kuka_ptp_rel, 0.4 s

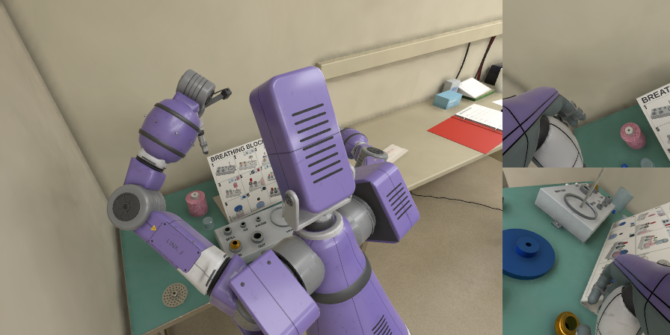R joints 72 63 -48 42 110 -93 -108, 436 -505 50, 1 0 -100, 18 98 0, 16, tips 17 25 107, 17 69 107, 6 43 74, -10 40 66. L joints 131 21 -58 91 72 -115 61, 487 50 480, 0 0 -100, -100 0 0, 96, tips 15 12 123, 21 -106 124, 4 -106 125, -13 -107 122. Torso joints 470. Base. Camera -171 349 910, 63 -48 -61, -64 -76 -7

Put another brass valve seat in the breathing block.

R: PTP_REL {A1 0.17, A2 -1.00, A3 -0.15, A4 -1.62, A5 -0.44, A6 -0.36, A7 -1.11}
R: GRIP(16.9)
L: PTP_REL {A1 -0.02, A2 -0.02, A3 -0.03, A4 -0.07, A5 -0.03, A6 0.04, A7 -0.05}
